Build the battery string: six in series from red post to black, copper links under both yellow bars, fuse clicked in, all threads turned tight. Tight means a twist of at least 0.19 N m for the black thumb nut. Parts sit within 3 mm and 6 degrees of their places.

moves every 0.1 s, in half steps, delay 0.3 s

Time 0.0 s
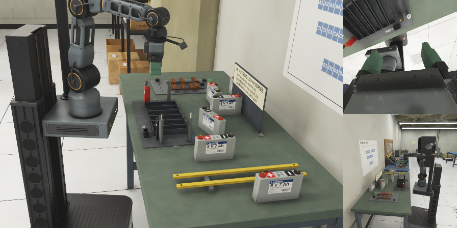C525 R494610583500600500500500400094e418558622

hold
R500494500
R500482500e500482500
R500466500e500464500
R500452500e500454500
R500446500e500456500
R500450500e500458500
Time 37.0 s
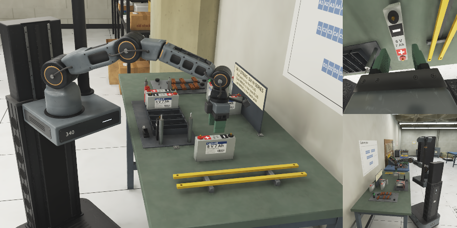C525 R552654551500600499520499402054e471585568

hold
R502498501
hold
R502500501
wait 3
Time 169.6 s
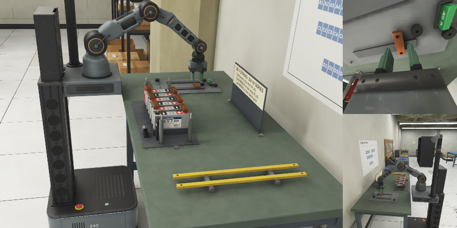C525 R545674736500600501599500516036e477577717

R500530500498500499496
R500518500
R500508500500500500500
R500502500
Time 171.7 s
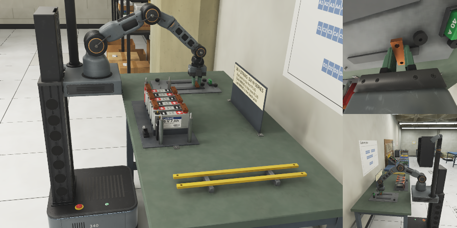C525 R543677738500600500597500523021e478578718

R449440556500440500500
R448440560499436502500
R448440560499436502500
R449442556502438501500
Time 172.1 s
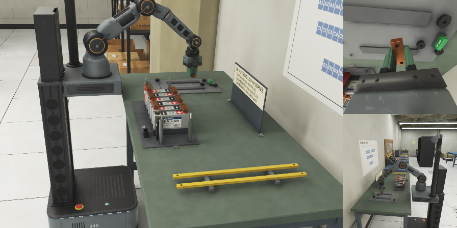C525 R535665747501600500584499554021e469568721

R452446553502442501500
R460456545499452502500
R472468534499466502500
R482480520500480500500
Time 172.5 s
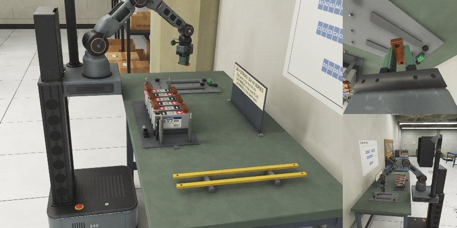C525 R524653759500600500552499586021e460559724

R492490508500490500500
R497496503
hold
hold
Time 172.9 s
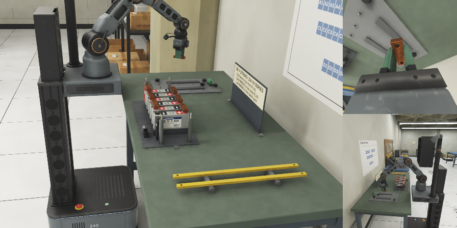C525 R519649764500600500535500594021e456557726

hold
B498500499
B491500494
B481500487
B470501479
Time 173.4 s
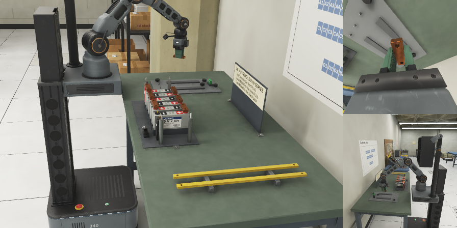C525 R519649764500600500535500594021e456557726

R499498498 B461501472
B453501466
B447502463
B440502458
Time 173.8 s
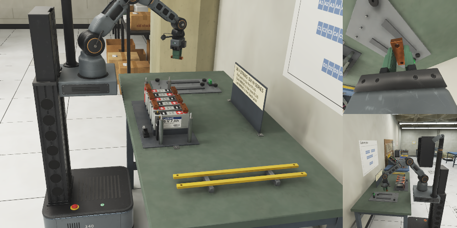C525 R513649757500600500539500592021e446557720

B435503455
B432503453
B430503451
B430503452
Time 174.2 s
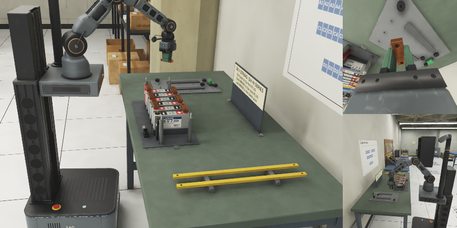C525 R496649739500600500550500587021e424557710

R500498500 B430503452
B434503454
B438503458
B444502462
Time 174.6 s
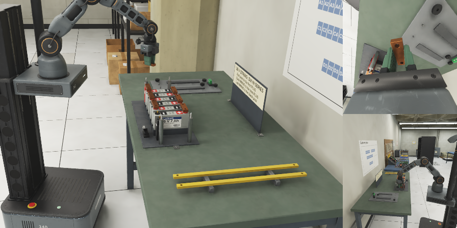C525 R469648718500600500563500578021e397557702

B451502468
B459502473
R500500500 B468501478
B478501487
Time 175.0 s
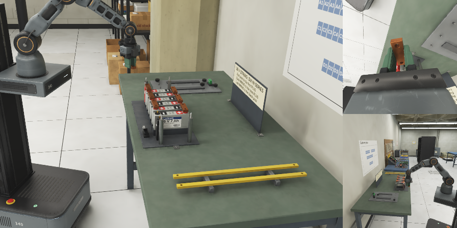C525 R449648707500600500571500571021e373557698

R503500503 B488501493
R501500502 B499501495
B510501492
B521500482
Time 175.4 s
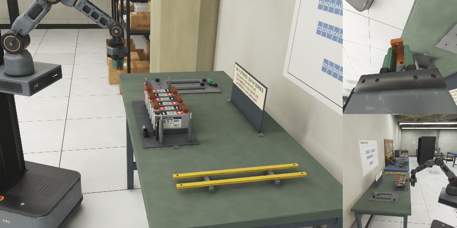C525 R437648702500600500575500566021e363557698

B531500471
R504500495 B541499462
B550498456
B557497450
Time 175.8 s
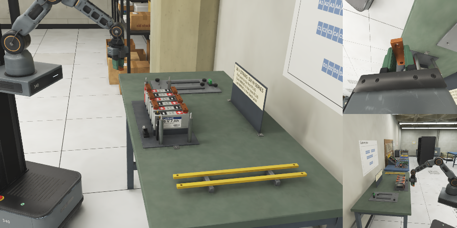C525 R442648698500600500576500564021e371557693

B562497447
B567496445
B569496443
B570496442
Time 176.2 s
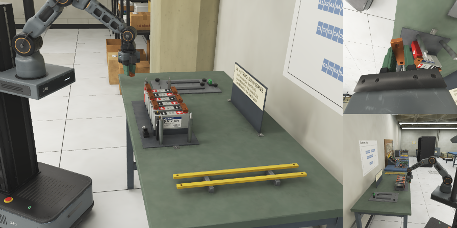C525 R465648668500600500585500553021e391557676

R499500498 B568496445
B566496448
B560497453
B555497458
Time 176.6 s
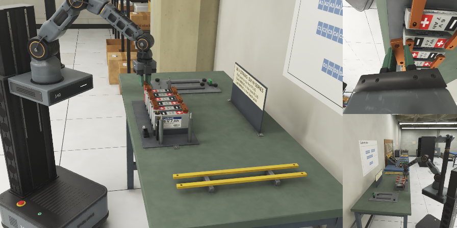C525 R485649630500600500593500538021e413557650

R499498502 B546498464
B538498471
B528498480
B517499488
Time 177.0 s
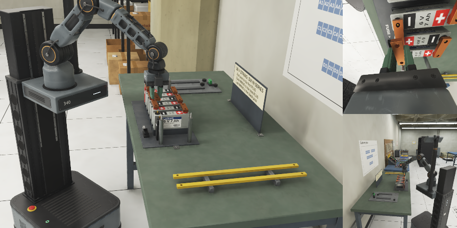C525 R495649601500600500596500527021e428557628

R499498504 B507499497
hold
hold
hold
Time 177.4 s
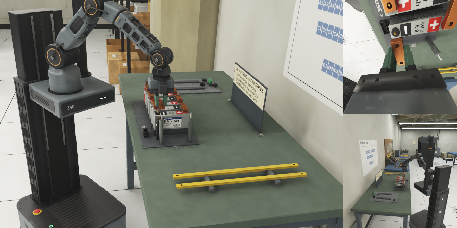C525 R499649587500600500598500521021e433557620

B500500500
R500500500
R498504499
R496512499
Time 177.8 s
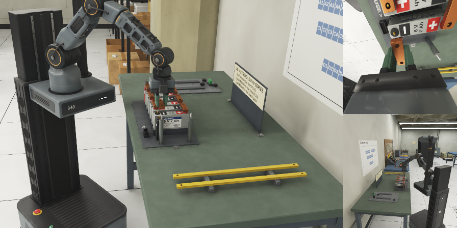C525 R499649588500600500598500522021e433557620

R494518500
R492522500
R492520498
R494514498500502500500
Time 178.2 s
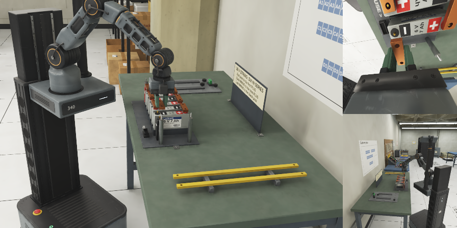C525 R499650588500600500598500522021e433558620

R498506499
R500502500
hold
hold
